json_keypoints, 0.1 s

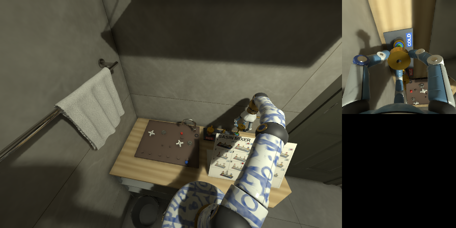R 655 -243 154, 0 1 -100, -78 62 0, 46, tips 0 -31 146, 28 16 146, -26 15 146. Base. Camera 20 165 833, 70 13 -71, 18 -98 0
{"arm": {"points": [654.6, -244.0, 274.1, 680.8, -263.6, 154.0, 628.8, -222.4, 154.3], "thumb": [0.0, -31.4, 146.3], "index": [28.2, 15.7, 146.4], "middle": [-25.8, 15.3, 146.0]}, "base": [0.0, 0.0, 0.000]}

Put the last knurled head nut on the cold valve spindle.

{"arm": {"points": [653.6, -243.2, 265.8, 674.1, -258.3, 145.7, 633.5, -226.1, 145.9], "thumb": [0.0, -15.3, 140.3], "index": [7.2, 3.7, 136.8], "middle": [-7.0, 4.4, 136.7]}, "base": [0.0, 0.1, 0.000]}
